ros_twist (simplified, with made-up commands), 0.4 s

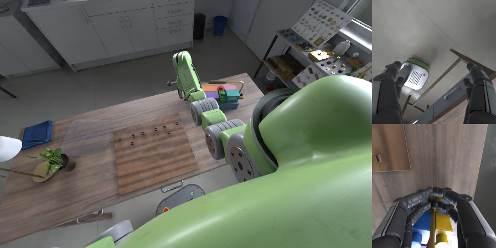R 629 -322 85, 0 0 -100, 97 -22 0, 0, tips 18 -7 143, 18 4 142, -18 14 146, -18 -13 146. L 64 597 124, 0 0 -100, 89 45 0, 126, tips 18 74 147, 18 -74 147, -18 -74 147, -18 74 147. Base. Head -30 60. Camera 91 -33 782, 43 -25 -87, -50 -87 0

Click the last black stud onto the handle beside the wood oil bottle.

right_twist: {linear: {x: -0.001, y: 0.000, z: 0.010}, angular: {x: 0.00, y: 0.00, z: 0.00}}
right_gripper: {position: 0.012}
right_thumb: {thumb_x: 0.000, thumb_y: -0.017, thumb_z: 0.008}
right_index: {index_x: 0.000, index_y: 0.025, index_z: 0.012}
right_middle: {middle_x: 0.000, middle_y: 0.025, middle_z: 0.012}
right_ring: {ring_x: 0.000, ring_y: -0.026, ring_z: 0.012}
left_twist: {linear: {x: 0.000, y: 0.000, z: 0.000}, angular: {x: 0.00, y: 0.00, z: 0.00}}
left_gripper: {position: 0.126}
left_thumb: {thumb_x: 0.000, thumb_y: 0.000, thumb_z: 0.000}
left_index: {index_x: 0.000, index_y: 0.000, index_z: 0.000}
left_middle: {middle_x: 0.000, middle_y: 0.000, middle_z: 0.000}
left_ring: {ring_x: 0.000, ring_y: 0.000, ring_z: 0.000}
cmd_vel: {linear: {x: 0.000, y: 0.000}, angular: {z: 0.000}}
head: {pan: 0.00, tilt: 0.00}
